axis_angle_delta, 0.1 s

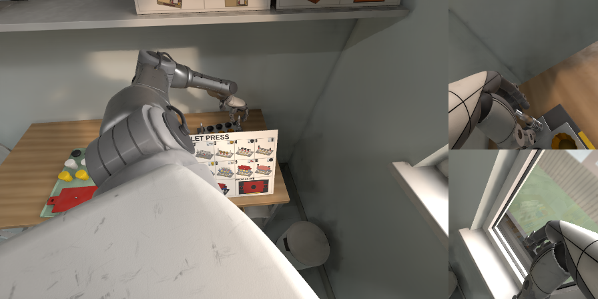R 544 -239 679, 0 0 -100, 100 0 0, 104, tips 9 -10 133, 25 112 135, 7 113 135, -11 113 131. L 551 645 87, 0 0 -100, -95 31 0, 35, tips 14 -25 134, 25 -77 135, 7 -76 135, -11 -43 71. Base. Head 58 53. Camera 96 65 788, 32 51 -80, 84 -54 0

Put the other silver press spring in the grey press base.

right position: 0.0 0.0 0.0; rotation: 1.00 -0.04 -0.05 0.1; ring: 0.0 0.0 0.0
left position: 0.0 0.0 2.7; rotation: -0.70 0.38 -0.60 0.1; gripper: 3.6; thumb: 0.0 0.0 0.0; index: 0.0 0.0 0.0; middle: 0.0 0.0 0.0; ring: 0.0 0.0 -0.1
base: 0.0 0.0 0.0
